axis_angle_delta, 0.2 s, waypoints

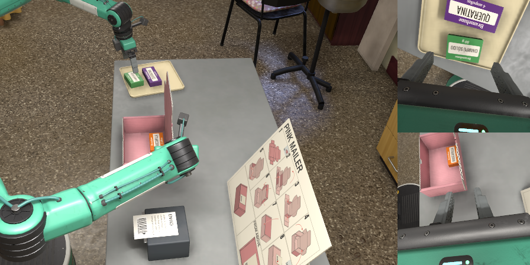R 665 -249 982, 6 73 -68, 100 -9 -1, 35. L 595 364 896, 14 3 -99, 25 -97 1, 101. Base. Camera 512 -1129 1847, 18 73 -66, 98 -20 5

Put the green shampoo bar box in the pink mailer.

right position: 0.0 0.1 0.0; rotation: -0.36 -0.27 -0.90 0.2
left position: 0.8 0.1 -3.9; rotation: 0.11 0.57 -0.81 0.1; gripper: 9.5
base: 0.0 0.0 0.0
